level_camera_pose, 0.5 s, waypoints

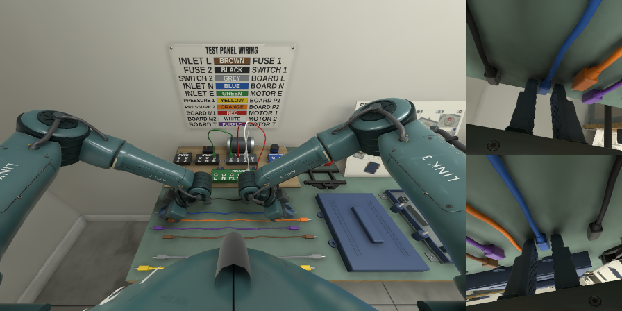R 190 501 259, 70 71 1, 0 -1 100, 17. L -237 501 257, -71 71 0, 0 0 -100, 17. Base. Head 0 43. Camera 516, 0 68 73, 100 0 0
R548625315570571501500499600017 L441625314429571500500500400017 B500500500 E500500

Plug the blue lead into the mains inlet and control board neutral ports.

R547623315570571500500499600000 L441623315430571500501500400000
